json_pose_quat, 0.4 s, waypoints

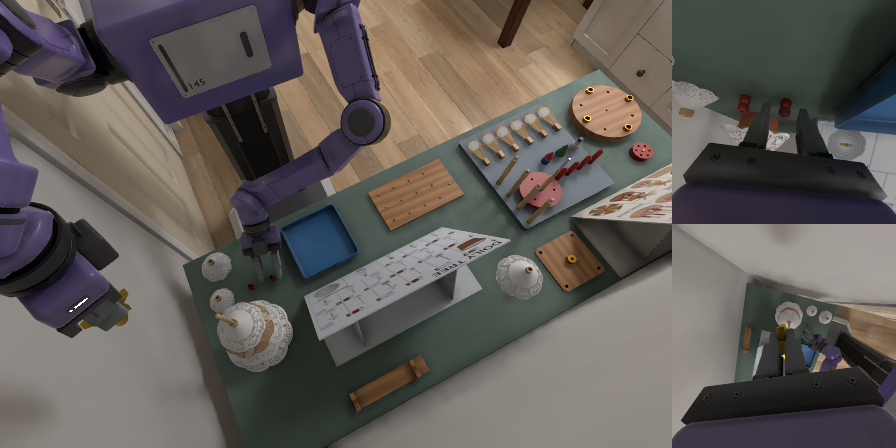R 601 -205 588, 9 -17 -98, -88 -47 0, 10. L 442 -93 30, 69 -15 -70, 21 98 0, 36. Camera 768 14 973, -38 10 -92, 39 92 -6
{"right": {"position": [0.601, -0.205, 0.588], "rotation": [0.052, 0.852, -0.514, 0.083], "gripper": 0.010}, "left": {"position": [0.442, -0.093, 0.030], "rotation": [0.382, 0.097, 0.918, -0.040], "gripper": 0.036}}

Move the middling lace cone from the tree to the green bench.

{"right": {"gripper": 0.000}, "left": {"position": [0.445, -0.097, 0.113], "rotation": [0.378, 0.159, 0.909, -0.067]}}
